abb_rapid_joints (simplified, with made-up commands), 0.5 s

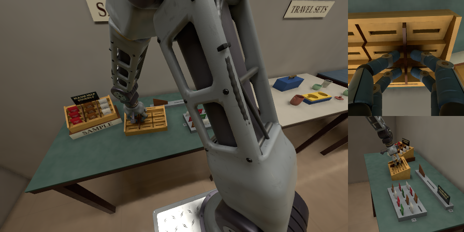R joints -29 29 114 -32 22 -27, 827 232 71, 36 -3 -93, 10 99 1, 17, tips 18 -17 146, 18 16 146, -18 16 146, -18 -16 146. Torso joints 370. Camera 306 168 527, 71 -20 -68, -27 -96 0
MoveAbsJ [-28.6,29.2,113.7,-32.3,22.1,-27.0], v10, fine, tool0;
g_MoveTo 17.1;
Set_thumb [18.4,-17.4,146.2];
Set_index [18.4,15.7,146.3];
Set_middle [-18.4,16.1,146.3];
Set_ring [-18.4,-15.9,146.3];
Set_torso [370.1];

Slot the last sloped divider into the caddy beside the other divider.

MoveAbsJ [-24.8,23.4,107.9,-14.9,32.2,-37.2], v200, fine, tool0;
g_MoveTo 24.5;
Set_thumb [18.4,-20.4,146.4];
Set_index [18.4,20.2,146.3];
Set_middle [-18.4,20.6,146.3];
Set_ring [-18.4,-20.4,146.3];
